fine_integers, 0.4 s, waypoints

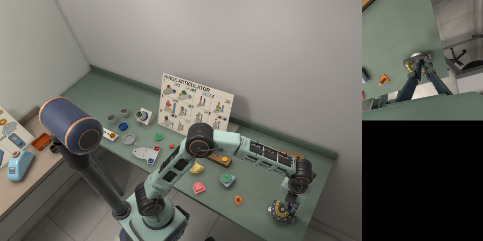R 428 -388 88, 0 1 -100, 12 -99 -1, 9. Base. Camera -72 -551 1191, 36 58 -73, 72 -67 -18
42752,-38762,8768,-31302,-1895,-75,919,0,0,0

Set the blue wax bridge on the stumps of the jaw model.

42753,-38761,8768,-31298,-1889,-85,1938,-3,-12,0
